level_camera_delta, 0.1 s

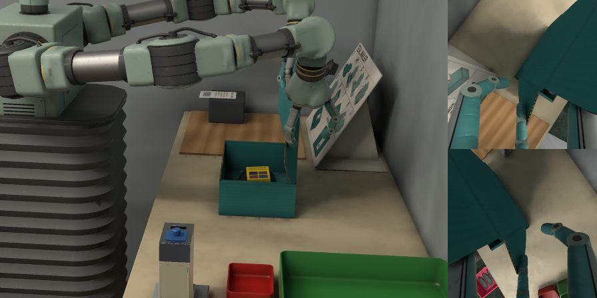R 188 492 1510, 2 93 37, 38 34 -86, 72, tips 0 -45 147, 38 22 147, -37 23 147. L 199 493 1810, 0 93 -37, -43 -34 -84, 56, tips 0 40 146, 29 -17 145, -29 -19 145. Base. Camera 707, 1 34 94, 100 -3 0

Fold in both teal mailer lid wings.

R490500500506523503490t500505499i493496499m506495499 L491500502494477503502t500499500i503498501m496501501 B500500500
